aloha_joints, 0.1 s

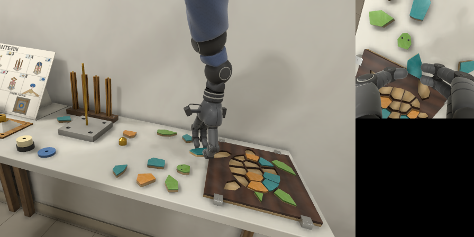R joints -14 127 -36 97 -34 30 99, 474 -888 56, 0 0 -100, 99 11 0, 28, tips 0 -27 159, 15 22 161, -15 24 160. Torso joints 639. Base. Camera -91 -711 409, 91 -13 -39, -9 -99 11
[-0.252, 2.215, -0.631, 1.690, -0.586, 0.517, 1.721, 0.18, 0.000, -0.027, 0.159, 0.015, 0.022, 0.161, -0.015, 0.024, 0.160, 0.639, 0.000, 0.000, 0.000]

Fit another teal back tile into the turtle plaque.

[-0.288, 2.258, -0.713, 1.664, -0.465, 0.566, 1.360, 0.08, 0.000, -0.023, 0.157, 0.015, 0.019, 0.159, -0.015, 0.021, 0.159, 0.638, 0.000, 0.000, 0.000]
